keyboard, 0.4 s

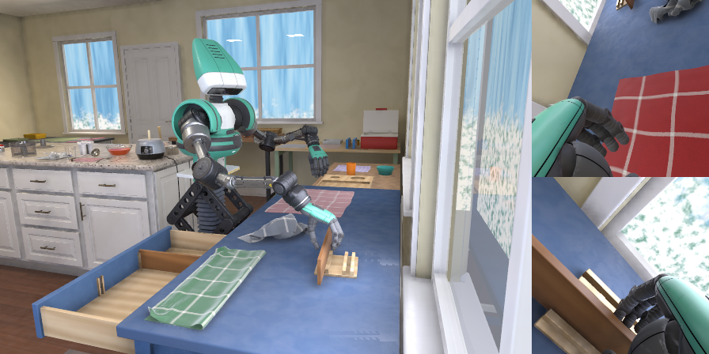R 165 441 1113, 5 99 -10, 99 -7 -12, 32, tips 15 23 124, 20 70 125, 4 71 125, -12 71 121, -28 73 109. L 226 371 1846, 0 100 1, -27 0 96, 32, tips 15 -23 124, 21 -70 125, 4 -70 125, -13 -71 122, -28 -73 110. Base. Camera 1329, -1 20 98, 100 3 0

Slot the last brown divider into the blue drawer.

R> f5 x2 thumb 0 2 0 index 1 -2 0 middle 0 -2 0 ring 0 -2 0 little 0 -3 0
